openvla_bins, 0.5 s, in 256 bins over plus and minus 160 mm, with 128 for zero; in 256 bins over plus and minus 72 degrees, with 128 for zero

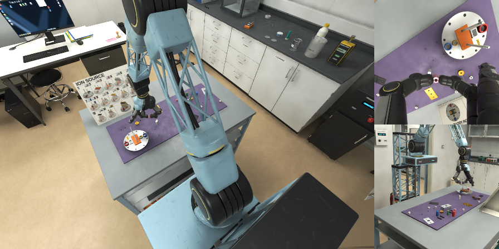R -228 -45 1017, 0 61 80, -100 2 -1, 9, tips 0 -19 157, 30 107 171, 0 14 160, -30 94 176. Base. Camera 914, 0 -61 -80

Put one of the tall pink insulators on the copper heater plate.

71 157 95 128 118 115 0 128 128 128 128 128 128 128 128 128 128 128 128 128 128 128
